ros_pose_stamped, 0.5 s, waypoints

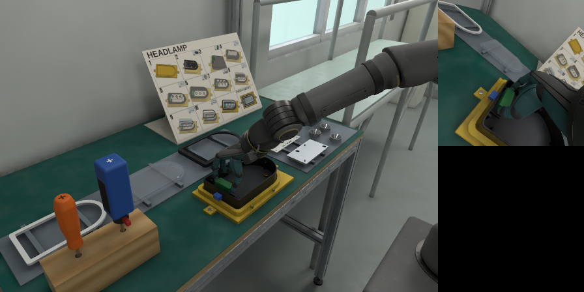R 513 196 52, 0 17 -99, 100 1 0, 24, tips 13 15 104, 13 66 106, 5 38 52. Base. Camera 114 643 507, 59 -63 -51, -73 -69 1
pose: {position: {x: 0.5129, y: 0.1965, z: 0.0518}, orientation: {x: -0.703, y: -0.707, z: -0.058, w: 0.060}}
gripper: {position: 0.0241}
thumb: {thumb_x: 0.0127, thumb_y: 0.0151, thumb_z: 0.1043}
index: {index_x: 0.0131, index_y: 0.0657, index_z: 0.1056}
middle: {middle_x: 0.0052, middle_y: 0.0379, middle_z: 0.0524}
base: {forward: 0.0000, left: 0.0000, turn_left: 0.000}

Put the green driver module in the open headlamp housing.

pose: {position: {x: 0.5127, y: 0.1961, z: 0.0457}, orientation: {x: -0.703, y: -0.706, z: -0.059, w: 0.061}}
gripper: {position: 0.0091}
thumb: {thumb_x: 0.0140, thumb_y: 0.0351, thumb_z: 0.0994}
index: {index_x: 0.0150, index_y: 0.0454, index_z: 0.1015}
middle: {middle_x: 0.0052, middle_y: 0.0380, middle_z: 0.0523}
base: {forward: 0.0000, left: 0.0001, turn_left: 0.000}
